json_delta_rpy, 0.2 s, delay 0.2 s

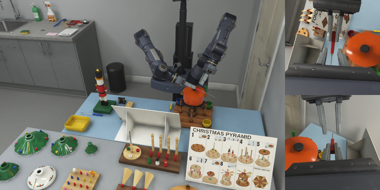R 500 141 1073, -1 91 -42, 87 22 45, 11. L 478 187 1095, 50 -36 -78, -86 -22 -45, 30. Base. Camera 1764 208 1902, -78 -25 -58, -26 96 -6

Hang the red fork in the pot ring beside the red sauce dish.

{"right": {"position": {"x": 9.0, "y": -9.0, "z": 9.9}, "rotation": {"roll": -6.4, "pitch": -0.2, "yaw": 1.4}, "grip": 0.00}, "left": {"position": {"x": -16.0, "y": 14.7, "z": -8.3}, "rotation": {"roll": 1.5, "pitch": 2.2, "yaw": -1.1}}}
